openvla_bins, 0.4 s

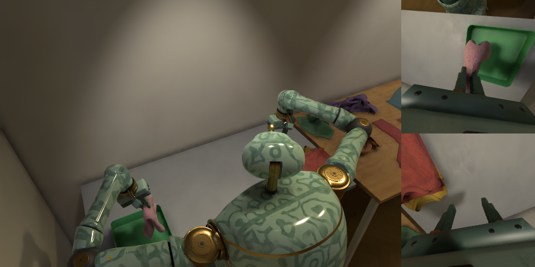R 341 22 1410, -12 78 62, -94 11 -31, 60. L -207 273 1165, 33 63 70, -89 46 1, 10. Base. Camera 1152, -6 -76 -64

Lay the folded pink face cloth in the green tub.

128 128 128 128 128 128 140 128 135 134 132 131 124 12 128 128 128
